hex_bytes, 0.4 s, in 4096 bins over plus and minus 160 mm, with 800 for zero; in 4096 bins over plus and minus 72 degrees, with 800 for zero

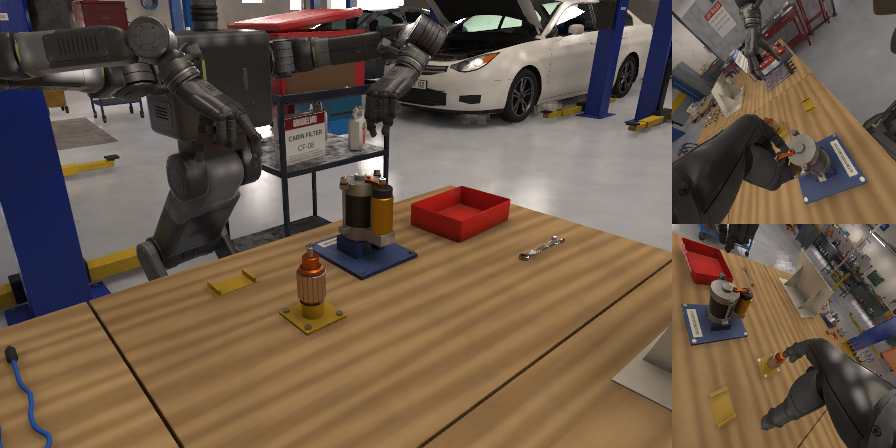R -199 231 870, 0 100 0, 97 0 -23, 93, tips 15 -7 124, 23 101 125, 6 101 126, -10 40 66, -21 39 60. L 91 233 1082, -8 100 -1, 72 7 69, 10, tips 15 -29 125, 15 -64 125, 6 -44 74, -10 -40 66, -21 -39 60. Base. Camera 1312, -1 39 92, 100 2 0

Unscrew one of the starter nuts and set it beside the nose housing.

8027FC8078008008000778008008008008008008008008008008008008008008007D777F82079B7C987AE53800800800800800800800800800800800800800800800800800800
